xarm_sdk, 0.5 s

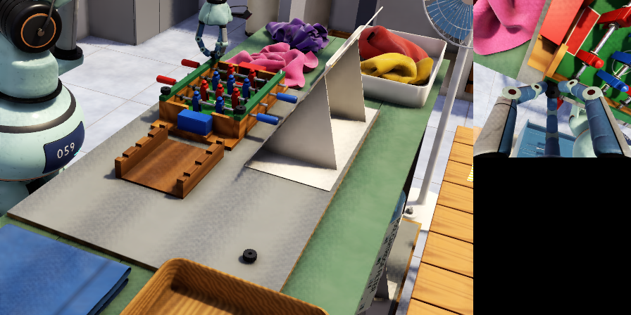R 194 491 107, 1 0 -100, -3 -100 0, 20, tips 0 -17 146, 16 10 146, -15 9 147. Base. Camera 885 -962 726, -32 79 -52, 91 41 6
arm.set_servo_cartesian([193.9, 491.4, 107.2, 179.8, -0.4, -1.6])
arm.set_gripper_position(118)
arm.move_thumb(0.0, -17.1, 146.2)
arm.move_index(16.0, 9.8, 146.5)
arm.move_middle(-15.4, 8.9, 146.5)
base.move(0.0, 0.0, 0.0)

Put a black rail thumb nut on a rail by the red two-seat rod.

arm.set_servo_cartesian([194.7, 491.7, 106.3, 179.5, -0.4, 40.6])
arm.set_gripper_position(197)
arm.move_thumb(0.0, -23.5, 146.2)
arm.move_index(20.8, 12.3, 146.6)
arm.move_middle(-21.7, 12.2, 146.6)
